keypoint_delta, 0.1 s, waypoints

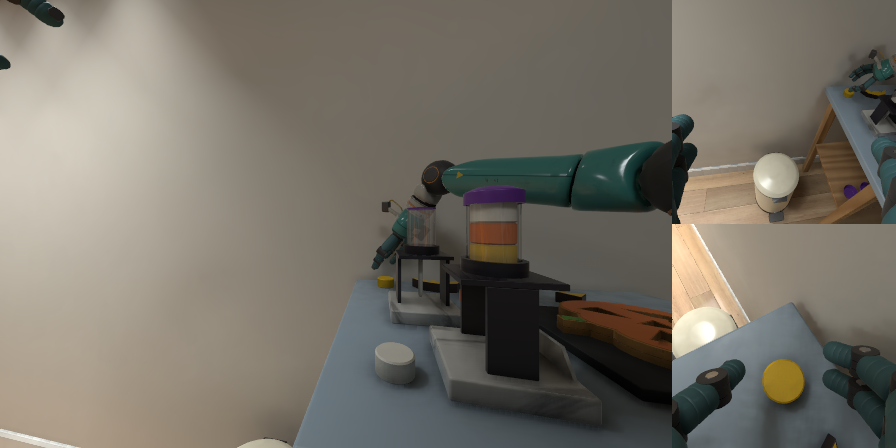R 123 92 572, -40 80 45, 63 -12 77, 57, tips 0 -38 145, 12 37 146, -12 37 146. L -334 -190 226, 35 48 80, 93 -5 -37, 126, tips 0 75 145, 12 -74 147, -12 -74 147. Base. Head -1 0. Camera 959, 0 0 100, 100 0 0

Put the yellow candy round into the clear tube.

R503523500503500504497501496t500504500i500497500m500497500 L500500500 B500500500 E500499
